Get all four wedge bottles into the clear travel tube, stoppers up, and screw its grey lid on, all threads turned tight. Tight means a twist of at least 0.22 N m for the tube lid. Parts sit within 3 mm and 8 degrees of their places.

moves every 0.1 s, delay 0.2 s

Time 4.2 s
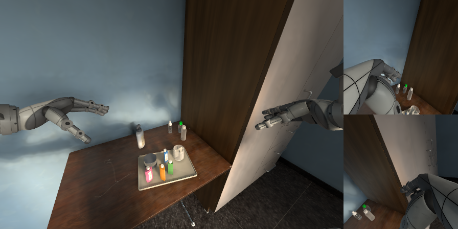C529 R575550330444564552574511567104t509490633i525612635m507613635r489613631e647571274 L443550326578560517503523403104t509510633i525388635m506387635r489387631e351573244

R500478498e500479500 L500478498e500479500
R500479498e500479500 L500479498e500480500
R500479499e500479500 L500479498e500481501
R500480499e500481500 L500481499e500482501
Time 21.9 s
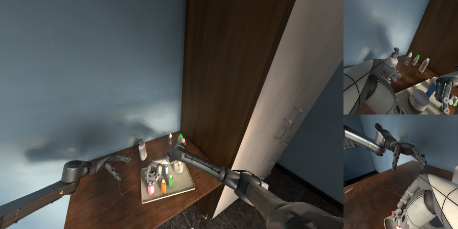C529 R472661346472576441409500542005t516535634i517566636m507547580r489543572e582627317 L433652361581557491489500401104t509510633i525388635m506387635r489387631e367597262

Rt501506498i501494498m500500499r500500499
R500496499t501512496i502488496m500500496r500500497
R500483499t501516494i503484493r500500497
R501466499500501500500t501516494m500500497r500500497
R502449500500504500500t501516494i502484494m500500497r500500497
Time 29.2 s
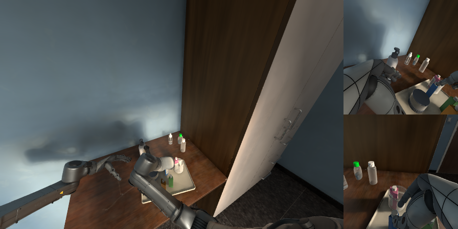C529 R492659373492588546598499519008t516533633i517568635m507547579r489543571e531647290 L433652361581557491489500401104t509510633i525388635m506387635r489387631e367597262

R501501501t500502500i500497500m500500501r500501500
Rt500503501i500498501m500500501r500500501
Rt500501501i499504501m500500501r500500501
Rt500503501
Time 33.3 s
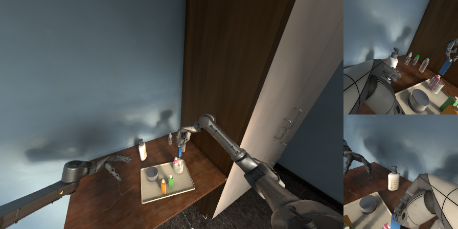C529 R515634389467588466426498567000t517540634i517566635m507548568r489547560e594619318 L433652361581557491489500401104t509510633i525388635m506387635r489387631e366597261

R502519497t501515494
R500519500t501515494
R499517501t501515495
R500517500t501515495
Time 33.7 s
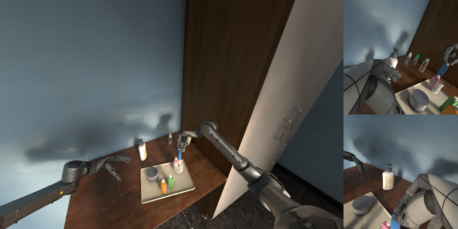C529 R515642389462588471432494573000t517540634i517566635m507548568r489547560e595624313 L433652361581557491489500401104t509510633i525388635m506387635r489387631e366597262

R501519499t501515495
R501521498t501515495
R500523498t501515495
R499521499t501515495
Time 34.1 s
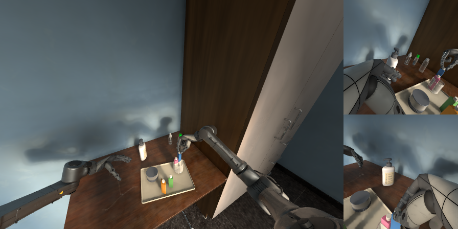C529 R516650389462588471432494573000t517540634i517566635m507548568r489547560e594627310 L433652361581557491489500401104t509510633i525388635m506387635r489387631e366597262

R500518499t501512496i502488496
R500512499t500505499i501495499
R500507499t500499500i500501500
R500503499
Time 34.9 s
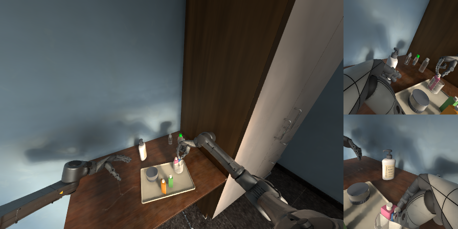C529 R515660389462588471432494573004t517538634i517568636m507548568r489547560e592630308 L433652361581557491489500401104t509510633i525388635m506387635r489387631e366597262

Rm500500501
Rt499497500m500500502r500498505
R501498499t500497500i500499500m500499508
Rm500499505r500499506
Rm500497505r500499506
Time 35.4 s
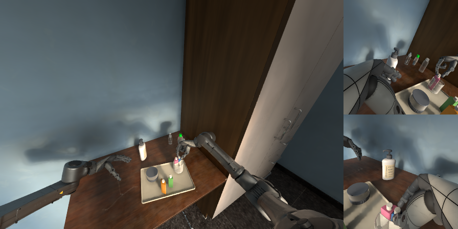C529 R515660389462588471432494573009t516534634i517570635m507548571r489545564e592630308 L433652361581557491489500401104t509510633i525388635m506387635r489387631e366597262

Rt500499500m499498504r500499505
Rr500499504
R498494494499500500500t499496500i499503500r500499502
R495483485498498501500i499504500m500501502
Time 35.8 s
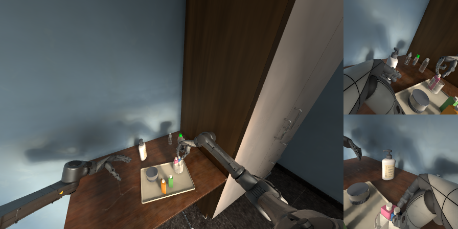C529 R516660389462588471432494573008t516533634i517569635m507545577r489544570e592629308 L433652361581557491489500401104t509510633i525388635m506387635r489387631e366597262

R490479471495495503500
R483485454489491507500
R482495447486490508500m500501501
R484502455489491506500m500501501
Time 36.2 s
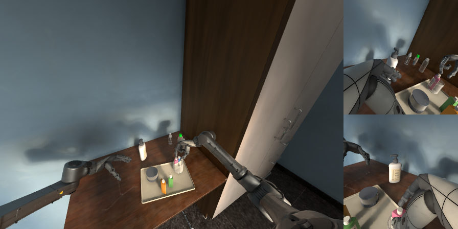C529 R511653377460583461427497569014t515529634i516573636m507546579r489543571e594630306 L433652361581557491489500401104t509510633i525388635m506387635r489387631e366597262

R489504470493494503500m500501501
R495502486
hold
hold
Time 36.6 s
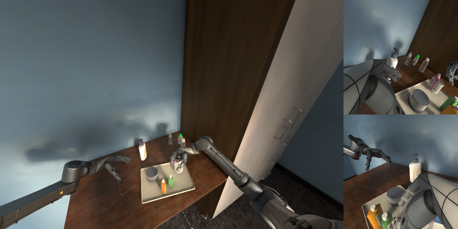C529 R506654363459576449422500562015t515529634i516573636m507547580r489543571e595633302 L433652361581557491489500401104t509510633i525388635m506387635r489387631e366597262

hold
hold
R494504491t500502500i500497500
R489509484t500506499i501493499m500500499r500500499
R488512482t500502500i500498500m500500501r499500500
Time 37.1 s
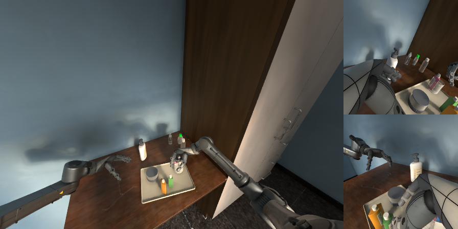C529 R506654363459576449422500562015t515529634i516573636m507547580r489543571e594633301 L433652361581557491489500401104t509510633i525388635m506387635r489387631e366597262

R489512485i500499500m500500501r500500501
R493510490t499500500i500499500m500500501r500500501
R496506494t500505499i501493498m500500498r500500498
R498503497t500502500i500497500m500501500r500500499
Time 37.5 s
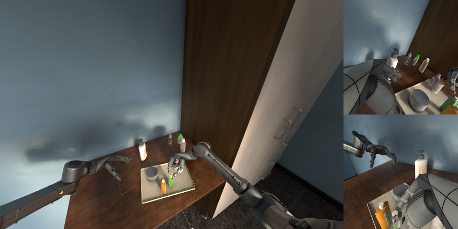C529 R501659357459576449422500562010t515532634i517570635m507547580r489543572e593637297 L433652361581557491489500401104t509510633i525388635m506387635r489387631e366597262

R499502498t500503501i500497501
Rt500502501m500500501r500500501
Rt500504500i500495500
Ri500496499
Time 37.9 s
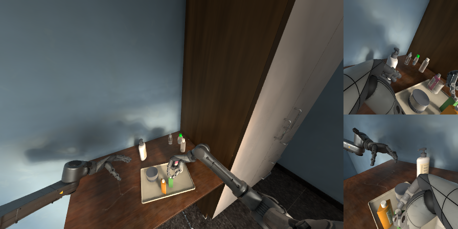C529 R500661356459576449422500562006t516535634i517566636m507548580r489543571e592638297 L433652361581557491489500401104t509510633i525388635m506387635r489387631e366597262

Rt501509497i502490497m500500498r500500498
R501497499500501500500t502515495i503485494m500500496r500500497
R501486499500505500500t502518494i503483494r500500497e499502497
R502475499500510500500t502518494m500500497r500500497e501503493
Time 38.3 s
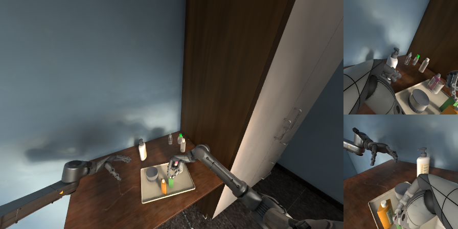C529 R500661356459576449422500562003t516537634i517563636m507547579r489543570e593638296 L433652361581557491489500401104t509510633i525388635m506387635r489387631e366597262

R503472499500521500500t501517494m500500497r500500497e502509481
R504473500500532500500t501517494m500500497r500500497e496518468
R504476499500537501500t502517494i503483493m500500497r500501497e484525461
R504478500500539501500t502517494m500500497r500501497e470527461
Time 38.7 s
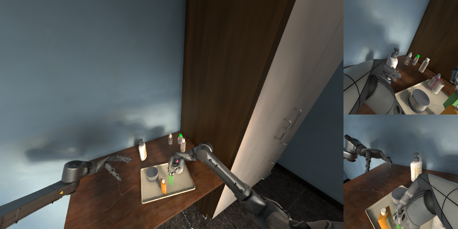C529 R501651356449576460438500579002t516537634i517563636m507547575r489543566e593642288 L433652361581557491489500401104t509510633i525388635m506387635r489387631e366597262

R503480501500540500500t501517494m500500497r500501497e457527464
R503482502500540500500t502517494m500500497r500501497e446524468
R503484503500539500500t502517495m500500497e445518476
R503486504500539500500t502517495m500501498r500501499e463508493
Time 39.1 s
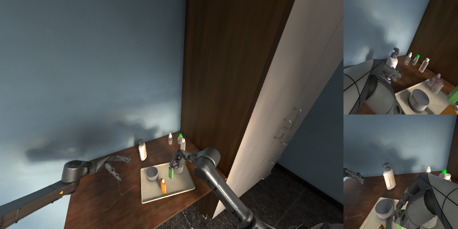C529 R502642359435575494491500600002t516537634i519563635m507547571r489545562e577653272 L433652361581557491489500401104t509510633i525388635m506387635r489387631e366597262

R503487506500539499500t502517494m500501498r500502499e479501512
R503488508500539499500e480498523
R503490509500540499500e478494533
R503491511501540499500e467493533
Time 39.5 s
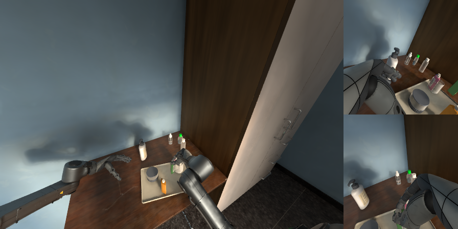C529 R504636363442575531547501588002t516537634i519563635m507548568r489547560e565655274 L433652361581557491489500401104t509510633i525388635m506387635r489387631e367597262

R504492513501539499500e452493526
R504494515500539500500e439492518
R504497517499539500500e440488519
R505499518499537499500
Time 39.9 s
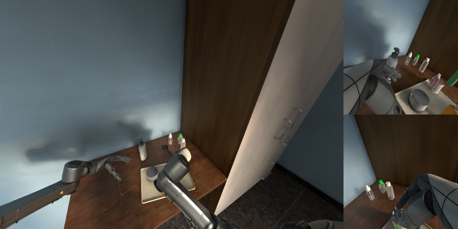C529 R507633369468575558588500548002t516537634i519563635m507548568r489547560e547652284 L433652361581557491489500401104t509510633i525388635m506387635r489387631e367597262

R505500518500530499500e459483519
R505501514500521499500e467486511
R504501507500511500500e481492505
Re493497502
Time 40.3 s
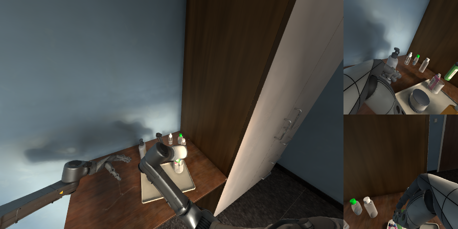C529 R511633377499575566600500501002t516537634i519563635m507548568r489547560e529646291 L433652361581557491489500401104t509510633i525388635m506387635r489387631e367597262

hold
hold
hold
hold
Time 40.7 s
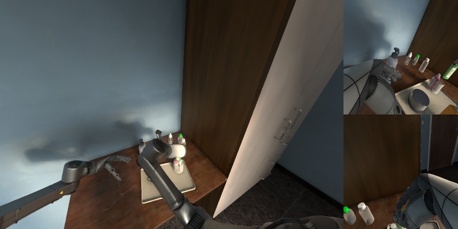C529 R511633378503575566600500495002t516537634i519563635m507548568r489547560e527645291 L433652361581557491489500401104t509510633i525388635m506387635r489387631e367597262

R502500500
hold
hold
hold
R502505500498501502500
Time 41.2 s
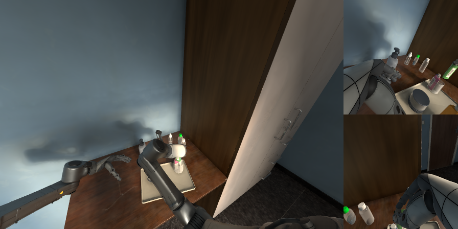C529 R511633379503575566600500495002t516537634i519563635m507548568r489547560e527645291 L433652361581557491489500401104t509510633i525388635m506387635r489387631e367597262

R503512501497503504500
R503517501e505501501
R502519500e513503502
R502518499t504517494i501484494e514503502
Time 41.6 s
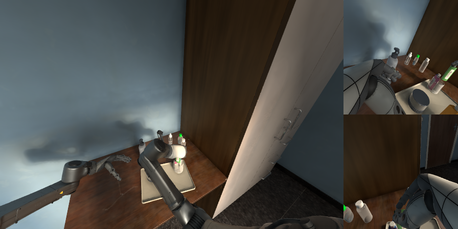C529 R512638379502577564600503492002t516537634i519563635m507548568r489547560e528646290 L433652361581557491489500401104t509510633i525388635m506387635r489387631e367597262

R501516498e510503501
R501517498t505517494e507503497
R501520499t505517494
R501522499t505517494
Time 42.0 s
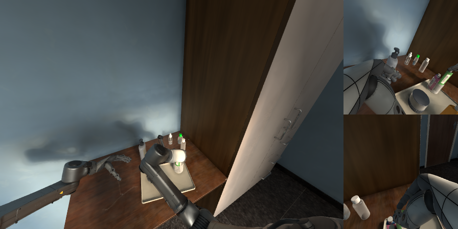C529 R512646379502577564600503492002t516537634i517563635m507548568r489547560e533647289 L433652361581557491489500401104t509510633i525388635m506387635r489387631e367597262

R501523499
R501521499
R501517499t503513496i502488496
R502512499t501504499i500496499
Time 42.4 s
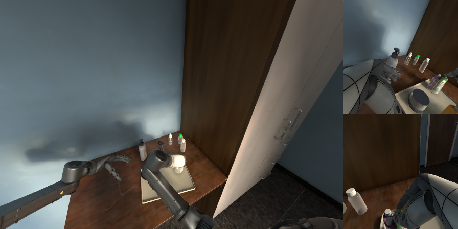C529 R512656379502577564600503492002t516538634i517563635m507548568r489547560e534649285 L433652361581557491489500401104t509510633i525388635m506387635r489387631e367597262

R502507499t500499500i500501500
R501503500
Ri500501500
Rt500499500
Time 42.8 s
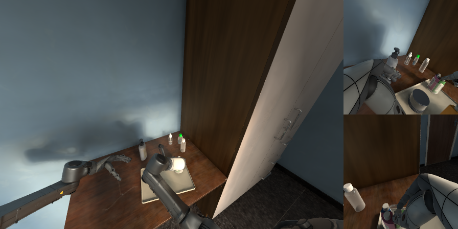C529 R512660379502577564600503493005t516536634i517564636m507548568r489547560e534650284 L433652361581557491489500401104t509510633i525388635m506387635r489387631e367597262

Rt500497500i500503500
Rt499496500i499504500
Ri499503500
hold
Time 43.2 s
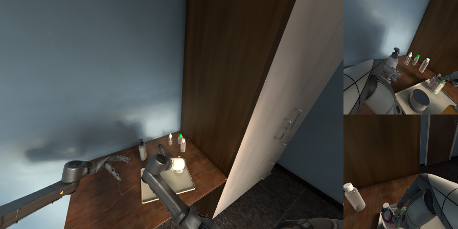C529 R512660379502577564600503493009t516533634i517567636m507548568r489547560e534650284 L433652361581557491489500401104t509510633i525388635m506387635r489387631e367597262

Rt500501500m500499505r500498504
R501497498500499500500t500499500i500502500r500497507
R499488493500495500500t500497500i500504500m500499508r500497507
R498482488500488500500m500500506r500499506e513505496
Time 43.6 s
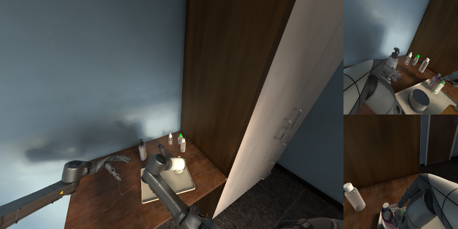C529 R512660379502577564600503493010t516532634i516569636m507547571r489545564e534650284 L433652361581557491489500401104t509510633i525388635m506387635r489387631e367597262

R497485483500477500500r500500504e530510488
R497491481500467500500m499500502r500500503e545512481
R498494481501463500500m499500502e554509480
R498496483502462500500m500500502e565503489
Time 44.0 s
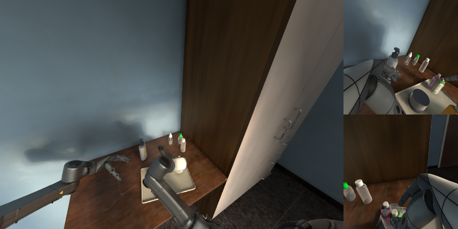C529 R509654372482577561597503524015t515529634i516573636m507547577r489544570e546653278 L433652361581557491489500401104t509510633i525388635m506387635r489387631e367597262

R498498485501461500500m500500503e569497495
R497499486501461500500e568491498
R497499487501461500500e567485501
R497499487501461501500e566478507
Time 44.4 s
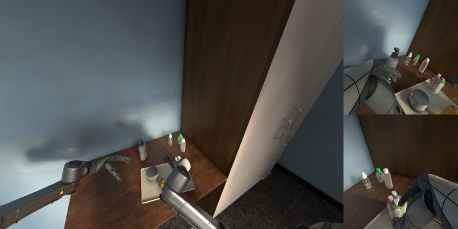C529 R506653365453577543569501573015t515529634i516573636m507547580r489544571e573653275 L433652361581557491489500401104t509510633i525388635m506387635r489387631e367597262

R497499487501461501500e565471514
R495499486501461501500e562464521
R494500485500461501500e556457528
R494500485500465501500e546454532
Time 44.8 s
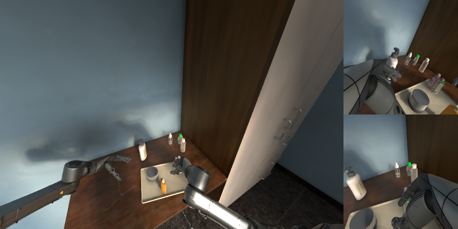C529 R502653358437576512518500598015t515529634i516573636m507547580r489544571e600642279 L433652361581557491489500401104t509510633i525388635m506387635r489387631e366597262

R495501487500473502500
R497502491500482501500
R498500495500491501500
hold
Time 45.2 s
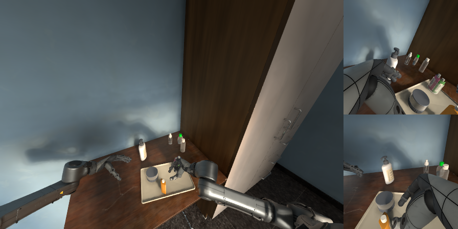C529 R500654351437576486478500597015t515529634i516573636m507547580r489544571e614627289 L433652361581557491489500401104t509510633i525388635m506387635r489387631e366597262

hold
hold
hold
hold
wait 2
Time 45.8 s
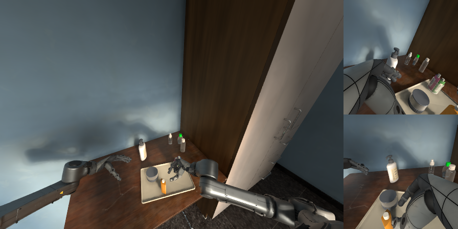C529 R500654351436575484475500597015t515529634i516573636m507547580r489544571e615625290 L433652361581557491489500401104t509510633i525388635m506387635r489387631e366597262

R490503497t500501500i500497499
R481508494i500498500
R479511494
R483512495500501500500t500501500
R489510495t500503499i500497499
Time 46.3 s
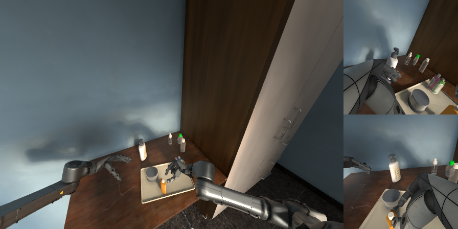C529 R494657350436575484475500597013t515530634i517571636m507547580r489544571e609631290 L433652361581557491489500401104t509510633i525388635m506387635r489387631e367597262

R494507496t501507499i501492498m500500498r500500499
R498504498t500502500i500496500m500501500r500500501
R499502499t501503501i500497501r500500501
Ri500498501m500500501
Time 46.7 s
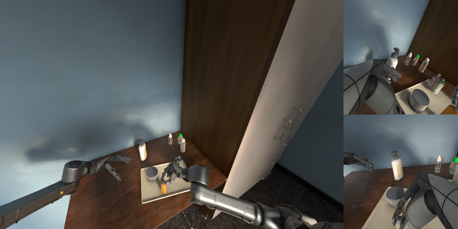C529 R490661349436575484476500597006t516535634i517566635m507547579r489544571e606634288 L433652361581557491489500401104t509510633i525388635m506387635r489387631e367597262

Rt500503500i500495500
Rt501505500
Rt501506498i501493498m500500499r500500499
R501496499t501511497i502490496m500500496r500500497
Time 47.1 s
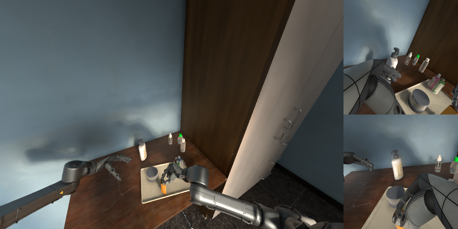C529 R490661349436575484476500597004t516536635i517564636m507547580r489544572e605635288 L433652361581557491489500401104t509510633i525388635m506387635r489387631e367597262

R501484499t501511496i502488495
R500469500t501512496m500500497r500500497
R500452500500501499500t501513496i502488496m500500497r500500497
R501441500500503499500t501514495i502487495m500500497r500500497e501482529
